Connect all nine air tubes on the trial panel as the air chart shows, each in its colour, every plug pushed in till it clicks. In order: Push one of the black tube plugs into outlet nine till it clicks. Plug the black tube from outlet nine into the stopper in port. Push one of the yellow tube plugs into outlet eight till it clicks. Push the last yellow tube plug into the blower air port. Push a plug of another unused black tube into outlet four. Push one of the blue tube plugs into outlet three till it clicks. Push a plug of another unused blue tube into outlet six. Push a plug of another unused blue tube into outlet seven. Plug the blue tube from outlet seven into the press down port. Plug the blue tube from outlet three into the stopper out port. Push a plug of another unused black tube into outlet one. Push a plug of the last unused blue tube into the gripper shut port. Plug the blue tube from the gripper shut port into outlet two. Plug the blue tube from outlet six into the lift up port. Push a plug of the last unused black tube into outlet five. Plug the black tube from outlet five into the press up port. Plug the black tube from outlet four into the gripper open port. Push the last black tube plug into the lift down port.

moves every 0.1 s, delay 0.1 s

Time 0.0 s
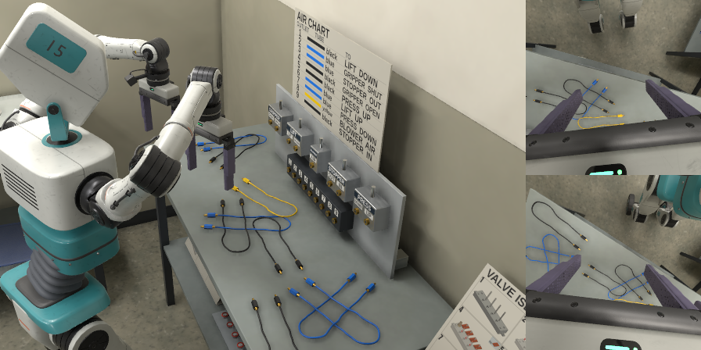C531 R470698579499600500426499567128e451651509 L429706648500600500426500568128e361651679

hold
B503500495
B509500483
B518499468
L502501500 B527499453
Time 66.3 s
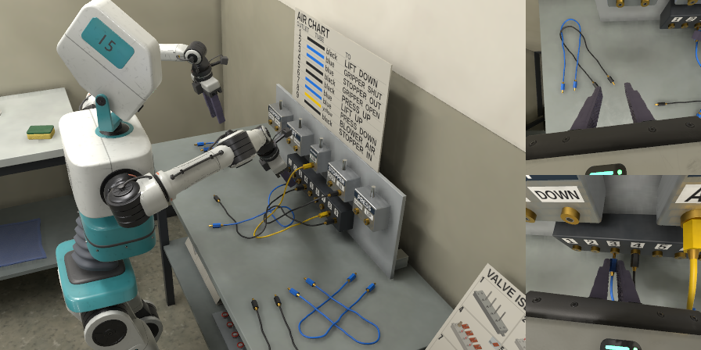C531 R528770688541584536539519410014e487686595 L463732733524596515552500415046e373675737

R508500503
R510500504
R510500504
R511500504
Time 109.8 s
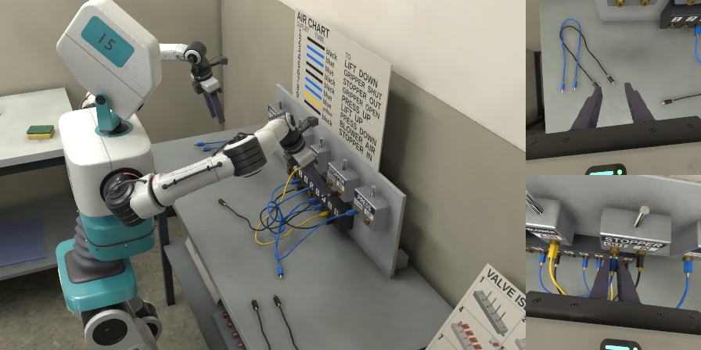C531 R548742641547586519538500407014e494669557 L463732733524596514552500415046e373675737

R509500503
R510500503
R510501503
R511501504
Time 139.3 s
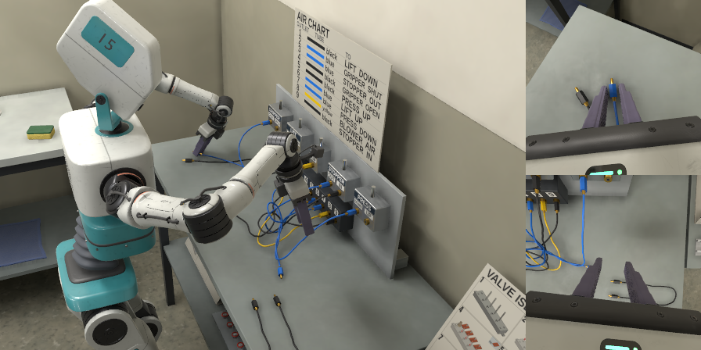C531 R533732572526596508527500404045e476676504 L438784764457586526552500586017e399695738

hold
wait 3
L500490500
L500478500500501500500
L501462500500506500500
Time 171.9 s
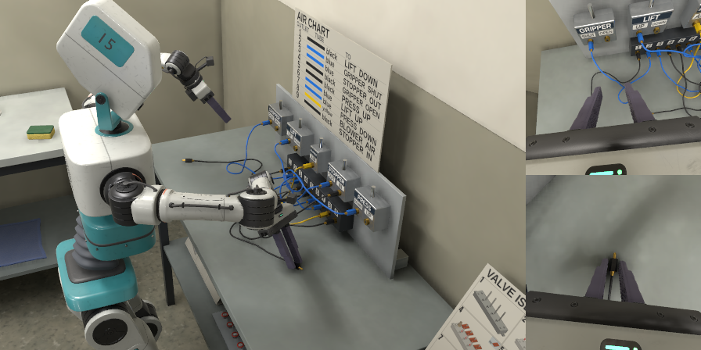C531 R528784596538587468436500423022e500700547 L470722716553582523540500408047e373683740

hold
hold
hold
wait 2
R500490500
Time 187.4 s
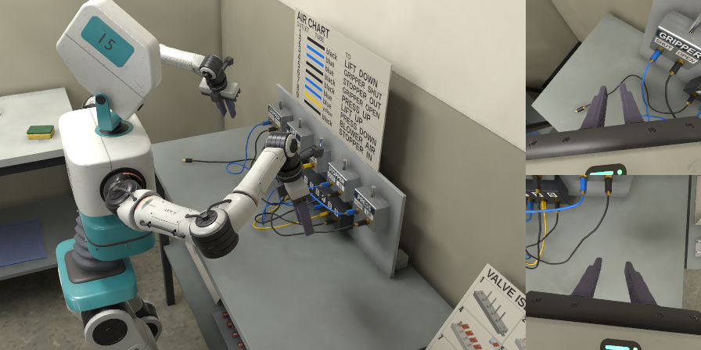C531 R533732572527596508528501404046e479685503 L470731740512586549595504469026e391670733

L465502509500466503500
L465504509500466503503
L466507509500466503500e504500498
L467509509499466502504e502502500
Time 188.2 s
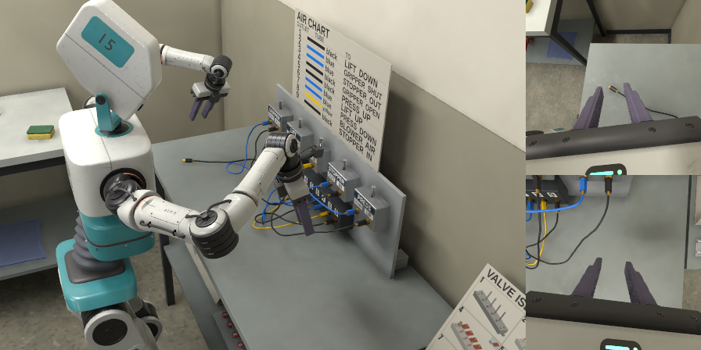C531 R533732572527596508528501404046e479685503 L441738747460586532575510566042e393672733

L480532505499467501500
L484536504498468501500
L489540503498470501500
L494542502499472500500
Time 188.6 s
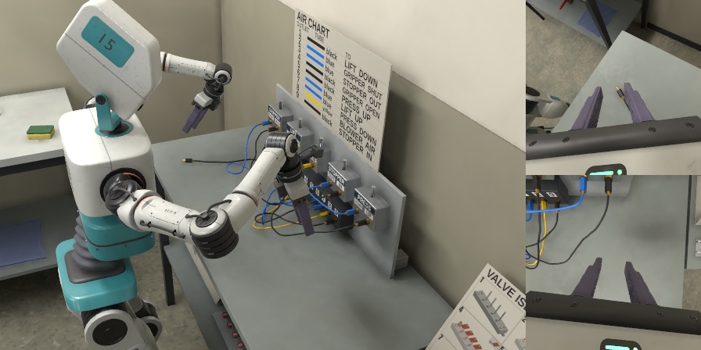C531 R533732572527596508528501404046e479685503 L432753749449586506534514593045e393680736

L498540501499477500500
L500535500499482500500
L500526500500490499500
L500517500500496499500
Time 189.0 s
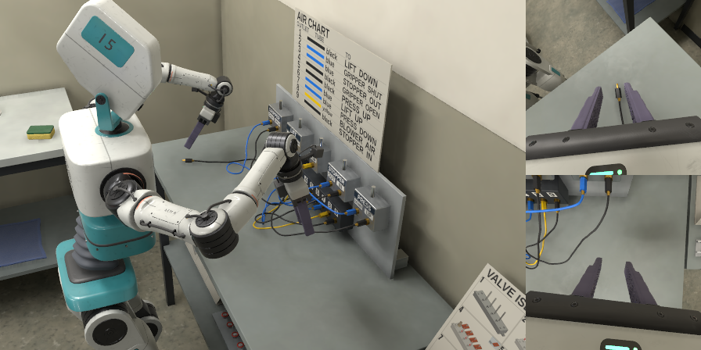C531 R533732572527596508528501404046e479685503 L431769749449585488502515599045e397689738

L500508500
hold
hold
L500500500
L500501500500501500478
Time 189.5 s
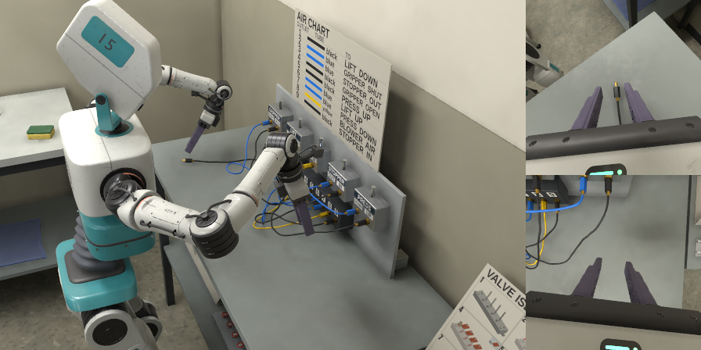C531 R533732572527596508528501404046e479685503 L431772749450585487500515599045e397691738

L500506502
L500512503500502500500
L500519501500503500500
L500523499500503500500e505505498
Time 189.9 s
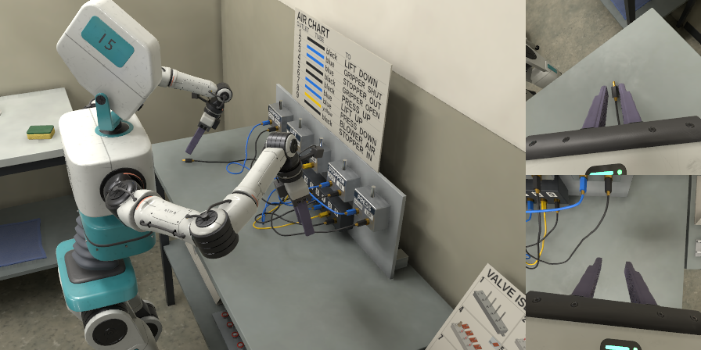C531 R533732572527596508528501404046e479685503 L431776750449585488503515599023e398692738

L500519499
L500512499
L500506499
hold
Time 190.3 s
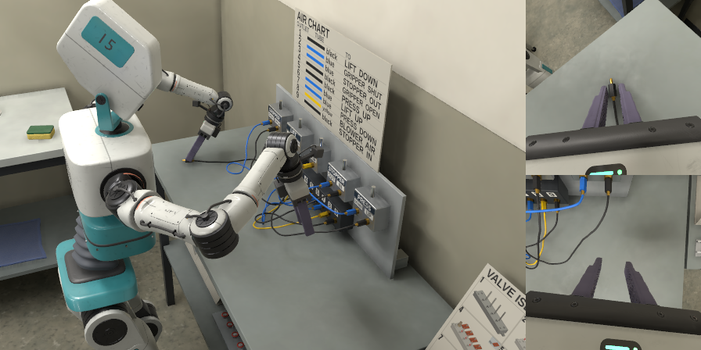C531 R533732572527596508528501404046e479685503 L431783750449585489505516599023e400694737

hold
L500499500500500500478
hold
L500500500
hold
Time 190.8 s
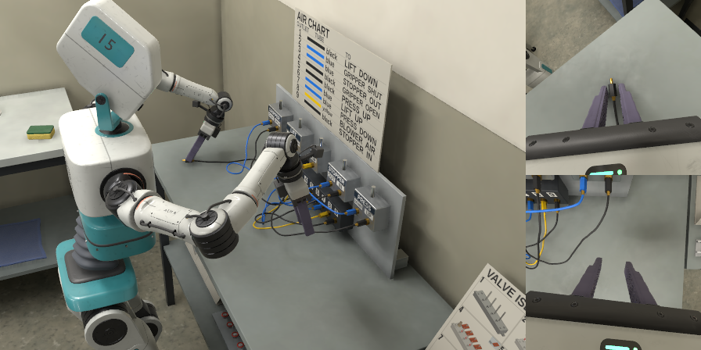C531 R533732572527596508528501404046e479685503 L431783750449585489505515599022e400694737

hold
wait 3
L500491500
L500480500500501500500
L501465499501507499500
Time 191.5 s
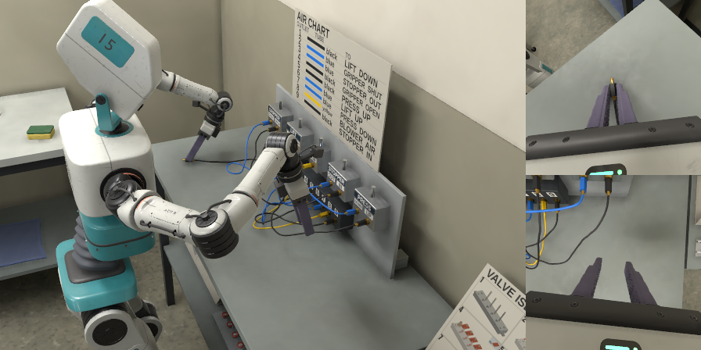C531 R533732572527596508528501404046e479685503 L431782750449585489505515599014e400694737

L503455497501514500500
L508453493501520500500
L513456488501524501500
L519462484501526501500
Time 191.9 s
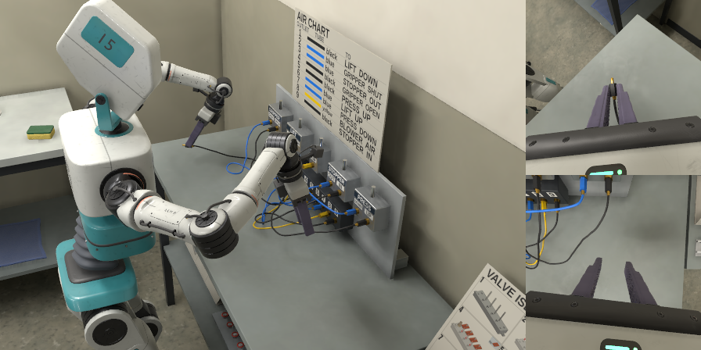C531 R533732572527596508528501404046e479685503 L433765748449586500524514596014e396685737

L523468481501526500500
L526475479502527500500e515480487
L528480477501528499500
L529485477501529499500
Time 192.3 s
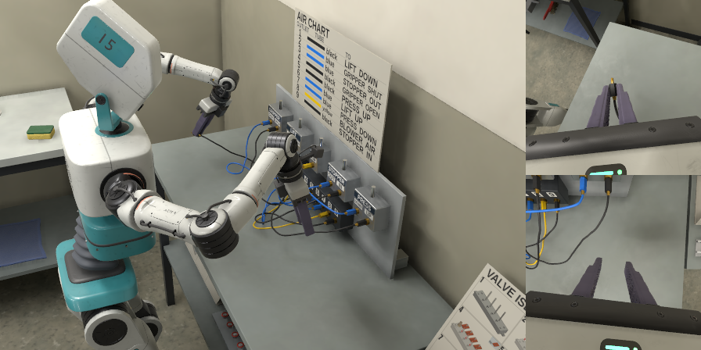C531 R533732572527596508528500404046e480685503 L443750740454586523560511579014e401677733

L529488477501529499500
L530491476500529498500
L530493476500529498500
L529494476500529498500
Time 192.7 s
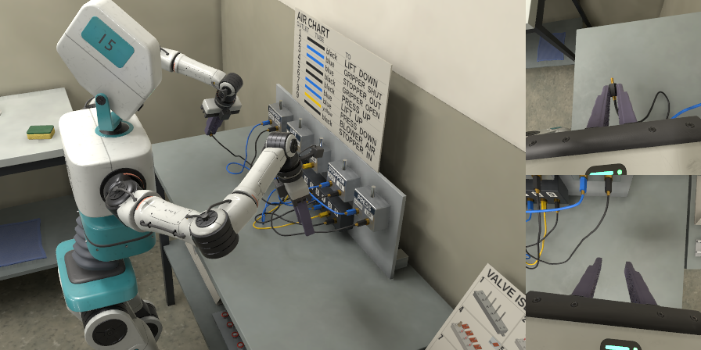C531 R533732572527596508528501404046e480685503 L456744730470586541589509545014e407671728

L530494476500530498500
L530494476500530498500
L530494476500529498500e504492493
L530494476499529498500
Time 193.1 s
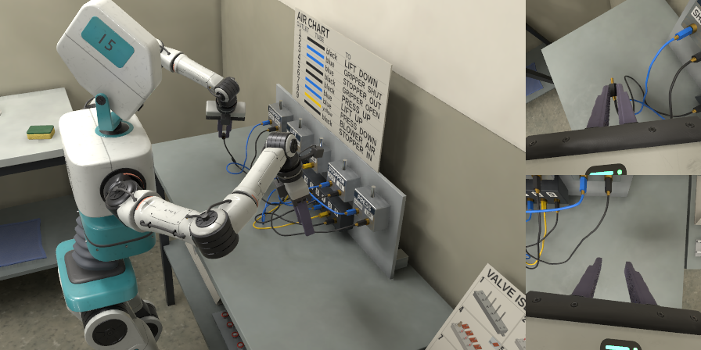C531 R533732572527596508528501404046e480685503 L470742720493586551600507502014e411669724

L530495475499530499500
L531495475499529499500
L531495474499529498500
L533495474498528498500
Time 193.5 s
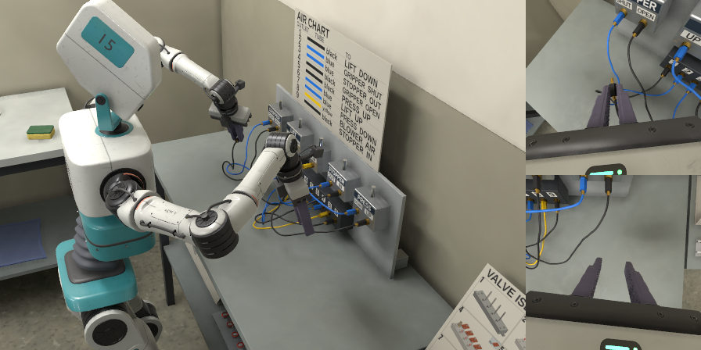C531 R533732572527596508528501404046e480685503 L483739710517586548591505458014e413667722

L534495474498527498500
L536496474498527499500e507502496
L538498474499526499500
L540502479499523499500
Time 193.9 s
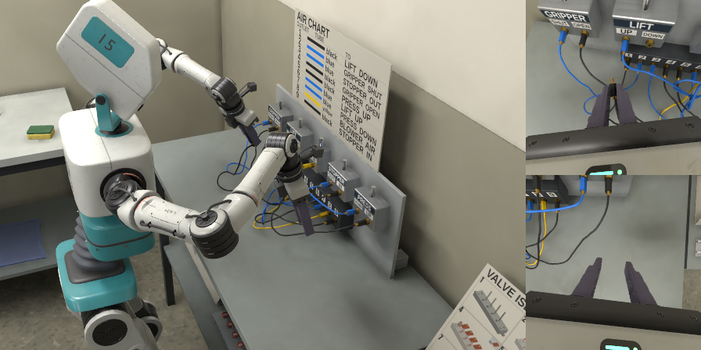C531 R533732572527596508528501404046e480685503 L499737698536587534566503425014e416668721

L540508487498519499500
L536512498499512499500
L530512507499506499500
L522508508
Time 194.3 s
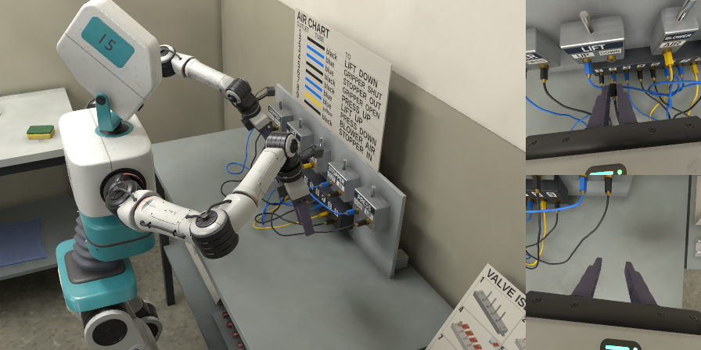C531 R533732572527596508528500404046e480685503 L516740693544587522542501409014e423673718

L514503506500500499500
L506500503
hold
hold
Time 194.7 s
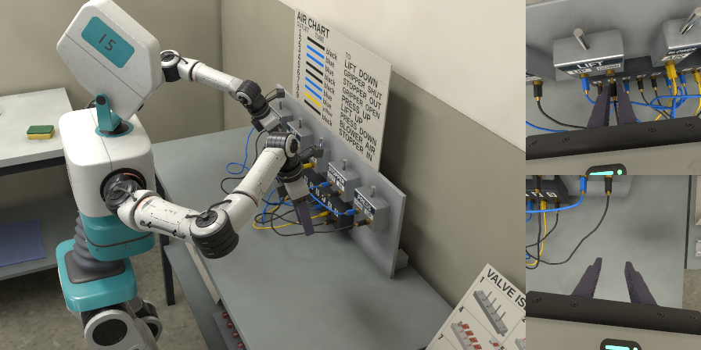C531 R533732572527596508528501404046e480685503 L522742696545587521540501409014e426676717

hold
hold
L501500501
L503499502500501500500
L505499502
